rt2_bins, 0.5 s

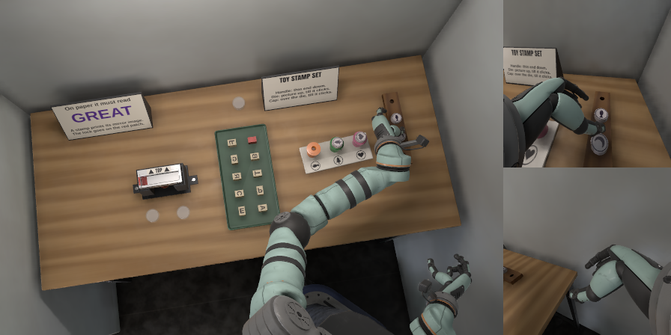R 379 -3 936, 50 49 -71, 70 -71 0, 32, tips 13 9 104, 12 70 106, 6 37 62. L 632 270 852, 64 -20 -74, -26 -96 3, 35, tips 13 -7 105, 12 -72 105, 6 -37 62. Base. Camera 88 309 2205, 17 14 -98, 57 -82 -2

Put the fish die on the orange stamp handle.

0 128 128 128 128 128 128 153 128 128 128 128 128 128 128 128 128 131 128 125 128 128 128 149 128 126 128 128 130 128 128 128 128 128 128 128
